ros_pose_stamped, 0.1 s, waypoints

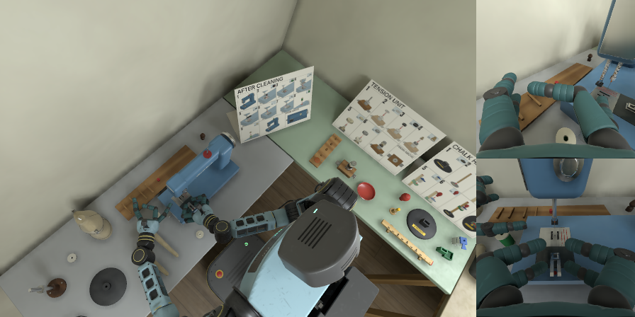R 457 35 84, 88 0 -47, 0 -100 0, 22, tips 19 -19 109, 19 19 109, -19 19 109, -19 -19 109. L 561 147 106, 68 -71 -18, -72 -70 0, 25, tips 19 -25 104, 19 -66 131, -19 -66 131, -19 75 127. Base. Camera 207 194 1290, 19 -35 -92, -72 -68 12
right_pose: {position: {x: 0.4569, y: 0.0352, z: 0.0843}, orientation: {x: 0.856, y: 0.000, z: 0.516, w: 0.002}}
right_gripper: {position: 0.0221}
right_thumb: {thumb_x: 0.0185, thumb_y: -0.0191, thumb_z: 0.1093}
right_index: {index_x: 0.0186, index_y: 0.0192, index_z: 0.1092}
right_middle: {middle_x: -0.0186, middle_y: 0.0194, middle_z: 0.1094}
right_ring: {ring_x: -0.0186, ring_y: -0.0191, ring_z: 0.1090}
left_pose: {position: {x: 0.5615, y: 0.1467, z: 0.1063}, orientation: {x: 0.706, y: -0.301, z: 0.591, w: 0.249}}
left_gripper: {position: 0.0250}
left_thumb: {thumb_x: 0.0186, thumb_y: -0.0247, thumb_z: 0.1040}
left_index: {index_x: 0.0186, index_y: -0.0659, index_z: 0.1314}
left_middle: {middle_x: -0.0186, middle_y: -0.0662, middle_z: 0.1311}
left_ring: {ring_x: -0.0186, ring_y: 0.0752, ring_z: 0.1267}
base: {forward: 0.0000, left: 0.0000, turn_left: 0.000}

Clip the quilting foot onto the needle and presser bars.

right_pose: {position: {x: 0.4564, y: 0.0353, z: 0.0848}, orientation: {x: 0.843, y: -0.001, z: 0.538, w: 0.003}}
right_gripper: {position: 0.0212}
right_thumb: {thumb_x: 0.0186, thumb_y: -0.0191, thumb_z: 0.1092}
right_index: {index_x: 0.0186, index_y: 0.0190, index_z: 0.1092}
right_middle: {middle_x: -0.0186, middle_y: 0.0196, middle_z: 0.1098}
right_ring: {ring_x: -0.0186, ring_y: -0.0192, ring_z: 0.1095}
left_pose: {position: {x: 0.5615, y: 0.1469, z: 0.1060}, orientation: {x: 0.706, y: -0.301, z: 0.591, w: 0.248}}
left_gripper: {position: 0.0240}
left_thumb: {thumb_x: 0.0186, thumb_y: -0.0248, thumb_z: 0.1038}
left_index: {index_x: 0.0186, index_y: -0.0658, index_z: 0.1315}
left_middle: {middle_x: -0.0186, middle_y: -0.0660, middle_z: 0.1305}
left_ring: {ring_x: -0.0186, ring_y: 0.0758, ring_z: 0.1268}
base: {forward: -0.0006, left: -0.0001, turn_left: 0.001}
